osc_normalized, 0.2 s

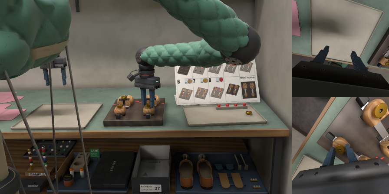R 693 -113 84, 0 0 -100, 29 96 0, 34. L 626 326 173, 0 0 -100, 30 -95 0, 70. Base. Camera -509 -623 507, 88 38 -29, 38 -92 -5

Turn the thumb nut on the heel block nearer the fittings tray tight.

[0.002, -0.001, 0.000, -0.004, 0.001, 0.115, 1.00, 0.000, 0.000, 0.000, 0.000, 0.000, 0.000, -0.27, 0.000, 0.000, 0.000]
